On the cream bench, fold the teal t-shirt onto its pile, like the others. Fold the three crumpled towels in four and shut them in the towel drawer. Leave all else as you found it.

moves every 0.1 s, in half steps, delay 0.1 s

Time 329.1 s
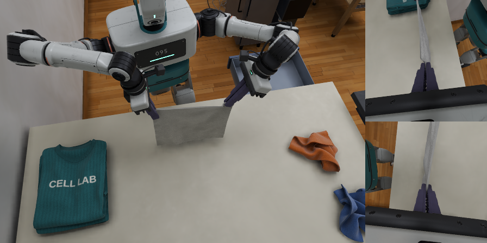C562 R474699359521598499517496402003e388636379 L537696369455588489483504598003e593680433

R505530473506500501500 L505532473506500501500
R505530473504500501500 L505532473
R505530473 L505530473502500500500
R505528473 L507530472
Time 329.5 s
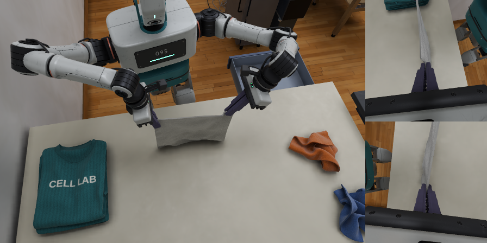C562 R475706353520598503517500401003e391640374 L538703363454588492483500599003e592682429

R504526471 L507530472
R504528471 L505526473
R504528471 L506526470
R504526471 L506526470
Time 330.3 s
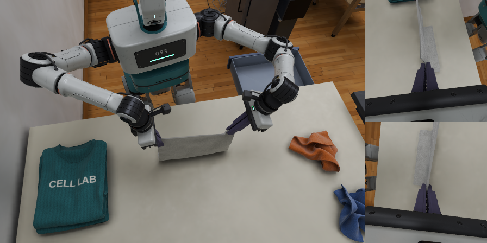C562 R478718340520598503517500401003e396645368 L541715350454588493483499599003e587686422

R506524468 L506524468498500498500
R506524468498500498500 L508524468
R506524468496500499500 L508524468496498499500
R503524467494500499500 L506524468494498499500
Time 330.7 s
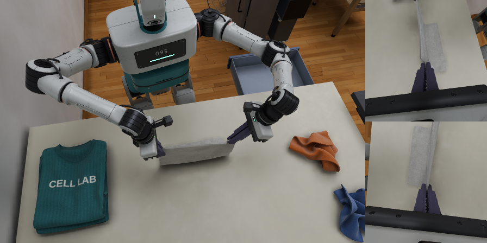C562 R479723333521598502517499401003e399649364 L542721343454588492483501599003e584688418

R505524466494500499500 L506524468494500499500
R505522466494500499500 L507522466495500497500
R505522466494500499500 L507522466493500497500
R505522466496500499500 L505522466494500499500
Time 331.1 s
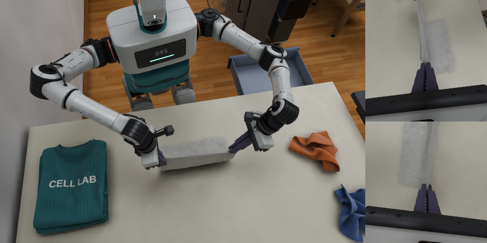C562 R480729324521598497517494402003e401651362 L543727335455588487483506598003e582690415

R506520468496500499500 L508522468494500499500
R504518471494500499500 L506520470
R503514477 L503514477496500499500
R503510483496500499500 L503510483
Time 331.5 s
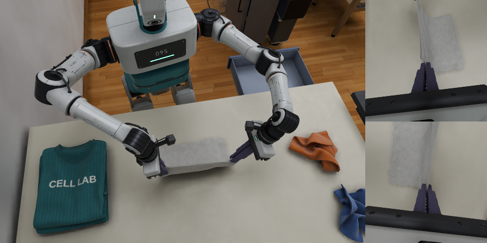C562 R481733318522597495517491402003e403654360 L544731329455588485483508598003e578691412

R502506491e504498501 L504506491
L502500498500500498500
hold
hold
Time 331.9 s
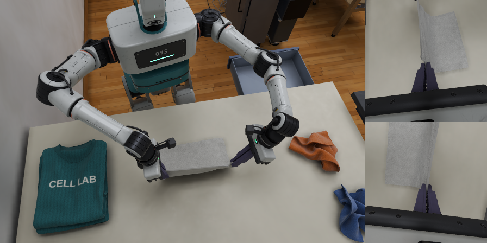C562 R482734317522597493517489402003e404654360 L545731327456588484483510598003e578691411

hold
hold
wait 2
R499502504498500500500 L501504504496500499500
R496504511494500499500e484500501 L498508511493500497500
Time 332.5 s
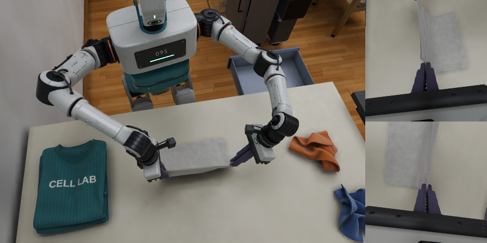C562 R482734317522597493516489402003e404654360 L545732327456588483483511598003e579691412

R495506515490500500500e476498503 L497510517491500496500
R494508520488500500500e477494507 L496512521489500496500
R497510523485500499500e475496507 L497514525487500495500
R495512526485500499500e473500506 L495516526485500495500
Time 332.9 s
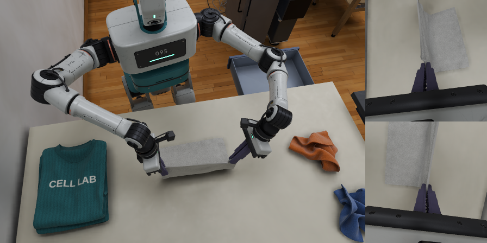C562 R481736321523596484516480403003e398653361 L544734332459588475483520597003e586695420

R495512526485500499500e479496508 L493516526485500495500
R495512524485500499500e486490511 L495518526487500495500
R495514524485500499500e485494507 L497518525487498495500
R495514524485500499500e486504501 L495518526487498497500
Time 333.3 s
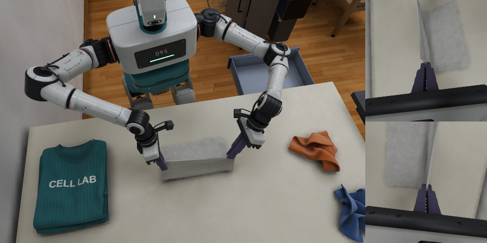C562 R480739327524593473516469406003e394652363 L543738338463586465484531594003e593698430

R495516524485500499500e490504500 L495520524487500497500
R494518522485500499500e492506500 L495520524487500495500
R494518522485500499500e493512495 L495520524487498495500e516504540
R494518522487502498500e499506496 L495520524489498494500
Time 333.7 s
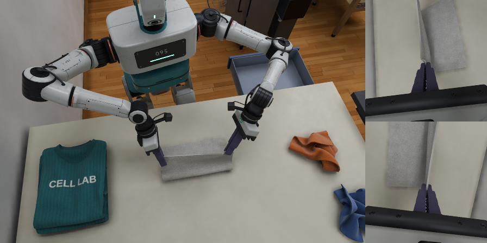C562 R478742332525589462516458411003e392654363 L541743343467583456484541590003e597701439

R494520522488502500500e507500496 L497518523487500495500
R494520522486500501500 L497522523487500497500
R494520522485500499500 L497522523487498497500
R494520520485500499500 L494520522487498495500
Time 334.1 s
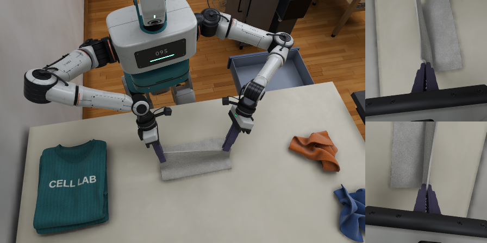C562 R477747337525585453515449415003e394654362 L540747348470579447485551585003e600702447

R494520520487500498500 L494520522489500494500
R496522519488502500500 L496522521489500496500
R496522519488502500500 L496524521489498496500
R494522520489502498500 L497524523489498496500
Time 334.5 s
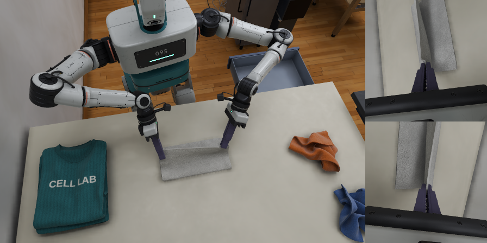C562 R476752342525579444514440421003e399657359 L539753353473575439486559579003e601704455

R494522520489500498500 L496522521489498496500
R496522519488500500500 L496524519491498496500
R495522517490500500500e539516490 L498526519491498496500
R495524517490502500500 L498526519491498496500
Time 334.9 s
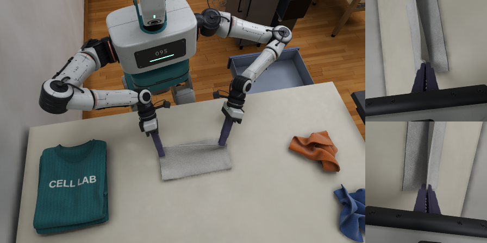C562 R475756345525575439513435425003e406661356 L538758357476571434487565575003e601707461

R495524515492502500500 L495524517491500498500
R497522513494500499500 L497524515493500497500
R498518511 L498520511
R499512506498500500500 L498514509498498498500
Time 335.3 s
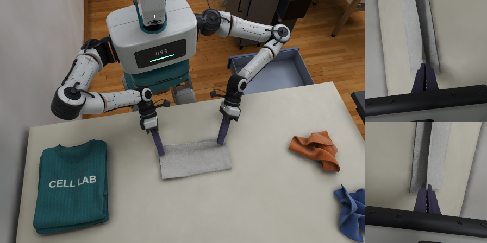C562 R475761348526572435512431428003e412666354 L537762361477568431488569572003e601709464

R499506504498500500500 L499508504
hold
hold
hold
hold
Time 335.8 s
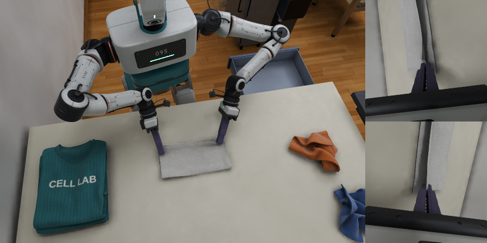C562 R475762349525572435513431429003e413667354 L537763361478568430488569571003e601710465

R501496496500500500521 L503496495500500500521
R500490492 L503492493
R500488490 L502488491
R500488492 L502488491
hold
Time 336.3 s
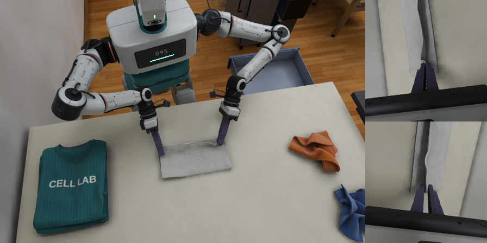C562 R475760347525572435513431429024e411665354 L538762360478568430488569571011e601709464

R502498498
hold
R500500502
R498500509504500501500 L499498506502500502500
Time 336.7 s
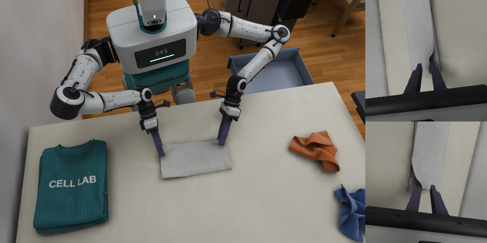C562 R475759347525572435513431429024e411665354 L538761359478568430488569571024e601709464

R495498515509500502500 L501498516504500501500
R493494524515500501500 L502498528506500501500
R492492530521500504500 L503498534509500502500
R490490533524500505500e471470516 L501496536513500502500
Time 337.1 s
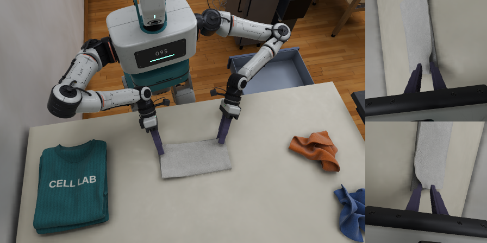C562 R473758352524579443514439422024e406662356 L538761365477571433487566574024e602707467

R490488531526500505500e465468517 L499492535515500501500
R487484527527502505500 L497486533515500503500
R487482525526500505500 L498482529517500503500
R490484520521500504500 L497482523515500501500
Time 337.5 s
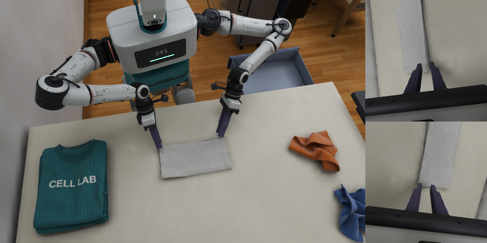C562 R471755358521589459516456411024e398656360 L538758372476578442486556581024e602703469

R494488511515500501500 L495486515509500502500
R497494505508500500500 L498492509504502501500
hold
R500500500
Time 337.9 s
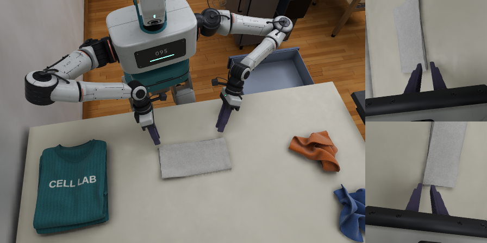C562 R470753360520592466516463408024e394655361 L537756374475580445486553584024e603702469

hold
L498500498500498502500
R494494499504500497500 L498494498502494502500
R489488498507498496500 L498488498507490503503
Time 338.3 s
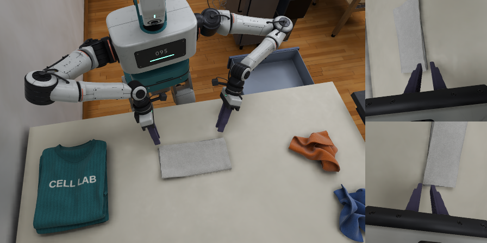C562 R469753360521592467515464408024e392656362 L537755374476580446484552584024e603702468

R483480495511498494500 L491480496511484506500
R478476494513498491503 L490476492514478507505
R476472495516496489500 L486472493516476507500
R474472495516496489504 L482472491516474509504e494490442
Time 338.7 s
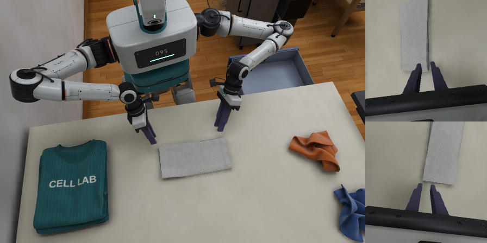C562 R465748359527593477515472405024e376659367 L535750373479584451469542585029e602702459

R474472495516496489500e428526537 L480474490516474509500
R476472495518496488505 L479478488518474509500
R476472493518498488500 L477482486518474509500
R474474493516498489500 L475486487516474509504
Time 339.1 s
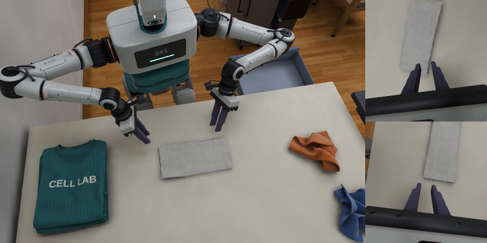C562 R459741358537592490516483403029e361666375 L530745370482589458449528581031e599700445

R474476493516496489500 L473492487516474507500
R474478493516496489500 L471496486514472507500
R474480491512498489500 L470498482511470504500
R474480491506500489500 L469500480506470501503
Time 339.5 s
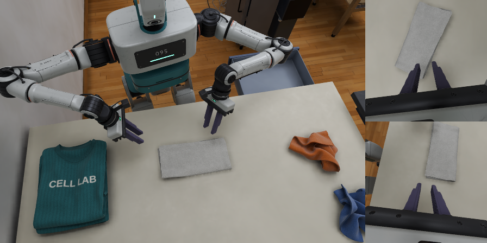C562 R453735356546589501517493402029e352674381 L523744367487593465429516569038e594699432

R473480489503500487500 L467502480504468501500
R473480489503500487500 L465502479504468501500
R475480489506498489500 L462502475504468499500
R475480487506498489500 L458504476506468499500
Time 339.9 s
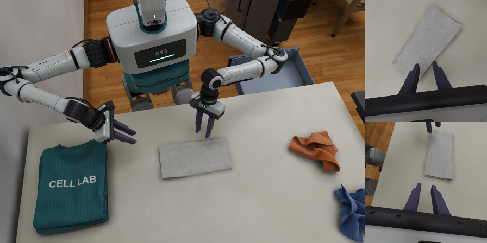C562 R448731354554584504517494402029e346682388 L516744362495594466416514552038e585698419

R475482487506500489500 L456504472506468501500
R475482489504500489500 L451504471504468501503
R475482489503500487500 L449506471504468501500
R473484487505500487503 L449506471504468501505
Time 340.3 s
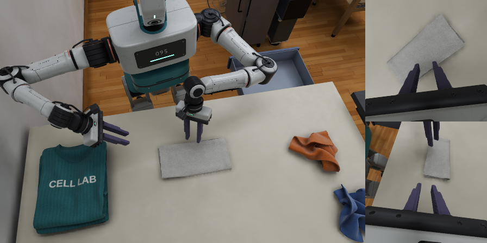C562 R442727351562578507516495401029e343687393 L505745356502595470405512530038e571697406

R473484487506500489500 L447508468504468501500
R475484487506498489500 L442510467504468501506
R474486485505498487500 L440512467504468499500
R474488485503500487500 L438514466504470499500
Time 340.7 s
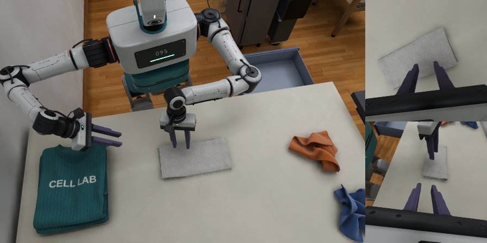C562 R436724348569571511517498401032e341691396 L493748349509596475401511506044e554696396

R477488486504500489500 L440516467504472501500
R477490488504500491500 L445514468502474502500
R482492491504500491500 L454512475502478502500
R489496494503500493500 L465510480500484502500
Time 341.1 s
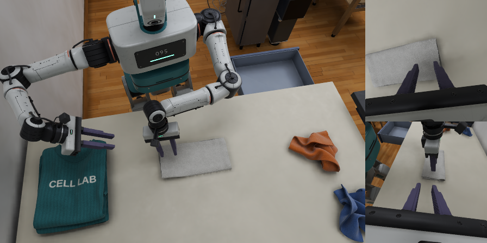C562 R431721345575565513517500401032e340693398 L481751342514597481402511486044e536696392

R495498497 L483506489500492500500
hold
L500500500
hold
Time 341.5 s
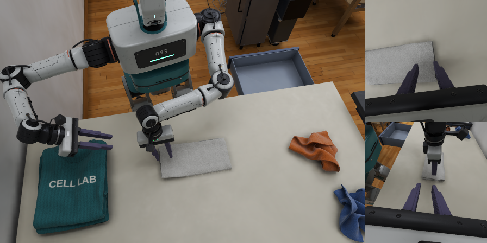C562 R431721345575564513517500401032e340693398 L478751341514597482402511483044e533696391

hold
L500506498
L499514496
L499524494
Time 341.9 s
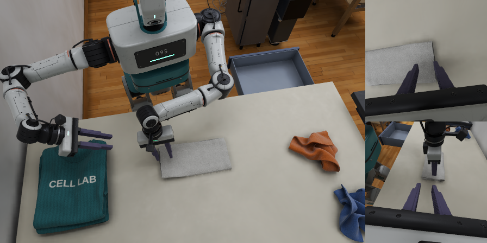C562 R431721345575564513517500401032e340693398 L478753341514597482402511483044e533697391

L496530493
L496534493
L498534492
L498534492
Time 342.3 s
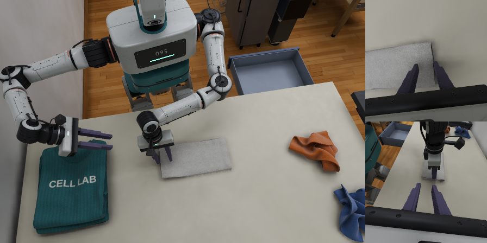C562 R431721345575564513517500401032e340693398 L478760339514597482402511483044e531700391

L498532492
L498526492
L499516496
L500508498
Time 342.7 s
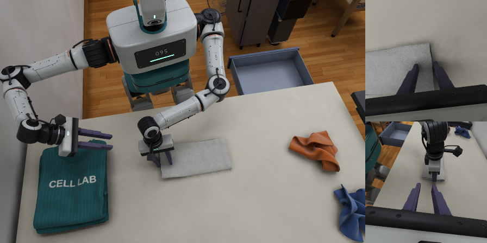C562 R431721345575564513517500401032e340693398 L478765338514597482402511483044e530702392

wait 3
R500500498
hold
hold
L500508500
hold
hold
L500506500
L502506500500500500497
hold
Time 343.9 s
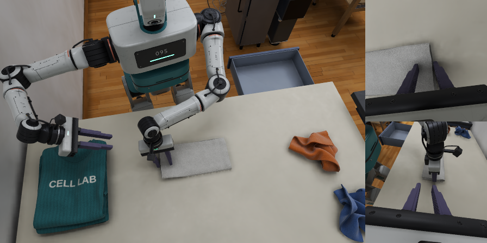C562 R431721345575564513517500401032e340693398 L478765338514597482402511483044e531703392

L504508499500500500492
L506506501
L506506501500500500496
L506506501
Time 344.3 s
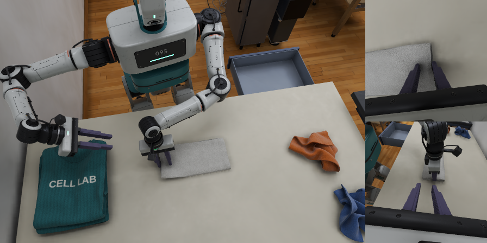C562 R431721345575564513517500401032e340693398 L478766338513597481402510483032e532703392

L506506501500500500495
L508506500
L508506500502498500495
L508508500
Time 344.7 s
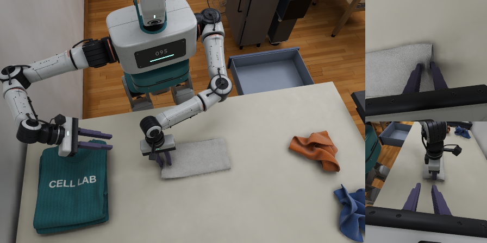C562 R431721345575564513517500401032e340693398 L479766338513597482402510483023e532703392

L506508501500500498495
L507508503
L507508503500500500495
hold
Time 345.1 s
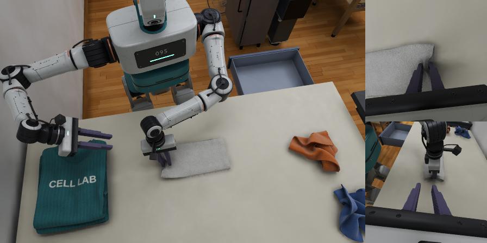C562 R431721345575564513517500401032e340693398 L480766338514597481402511483015e533703392

L507508503502500500494
hold
L506508501502500500496
L507508503
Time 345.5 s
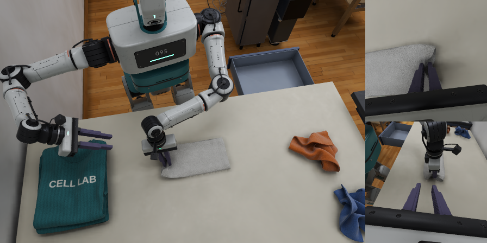C562 R431721345575564513517500401032e340693398 L481766338514597481402511483010e534703392

L509508502500498500495
L509508502500498500495
hold
hold
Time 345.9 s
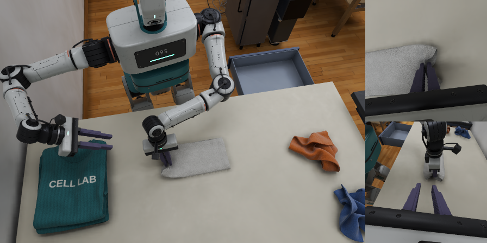C562 R431721345575564513517500401032e340693398 L482765338514597481402511483008e535703392

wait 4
L502500502502500498500
L505492503503502493500
L505482503504502489500
L505470503503500485500
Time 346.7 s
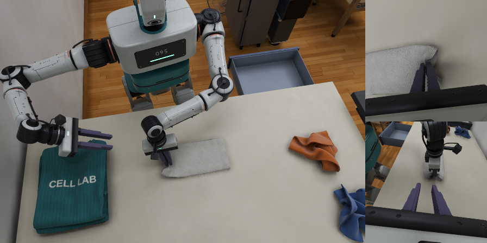C562 R431721345575564513517500401032e340693398 L482763338519597483403516484007e532701392

L504466501503500487500
L508466500502500489500
L515468503500500492500e495470497
Re500498498 L519468504501500494500e506462499
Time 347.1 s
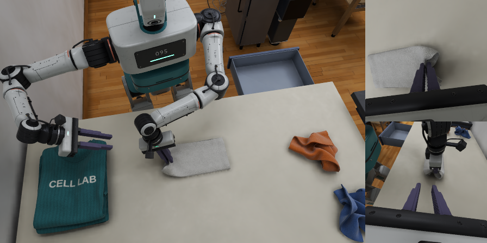C562 R431721345575564513517500401032e340693398 L484756339527595484404524484007e529695391

L519476502501500494500e506472501
L513484502501500496500
L506492501502500498500
hold
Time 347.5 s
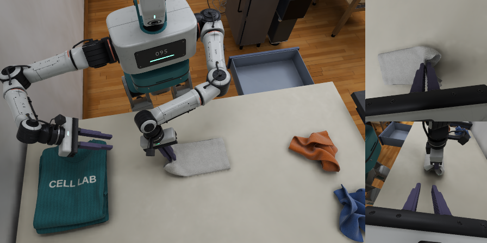C562 R431721345575564513517500401032e340693398 L487752339530594484405527484007e530691391

hold
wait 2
L506494501500500502500
L513484503499500504500e523480502
L519476504499500504500e536468507
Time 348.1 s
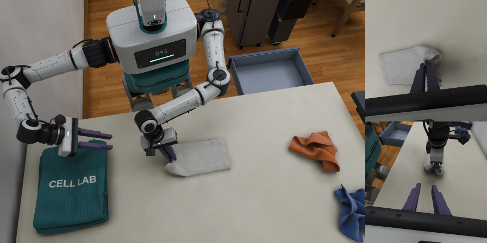C562 R431721345575564513517500401032e340693398 L488751339529595485405526484007e532689391

L526470505499500506500e538472507
L529470504500500508500
L532472506500500510500
L534476507498500513500
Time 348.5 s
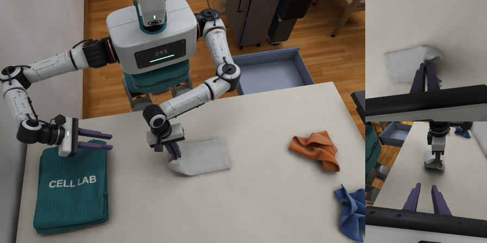C562 R431721345575564513517500401032e340693398 L494745340523596483403521484007e542685393

L536480507499500515500
L536482507500500518500
L536484507499500525500
L540488506499498525500
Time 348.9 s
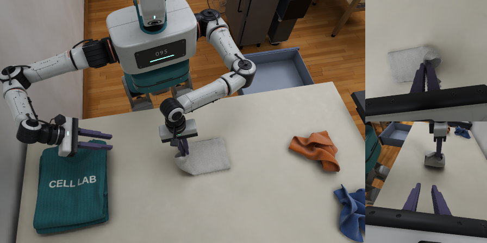C562 R431721345576564513517500401032e340693398 L502740342511598482402508484007e558685398

L542490508499498525500
L538492509499500525500
L540494508499500525500
L540500506499500525500
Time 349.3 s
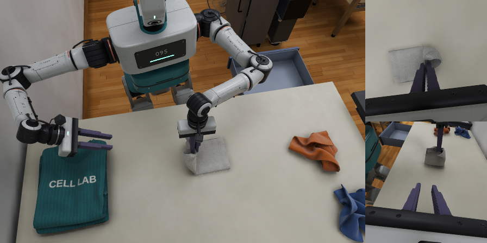C562 R431721345576564513517500401032e340693398 L511738344492598481402489483007e572690407

L538506507499500527500
L538512509499502527500
L538514509499502525500
L538514507499500525500
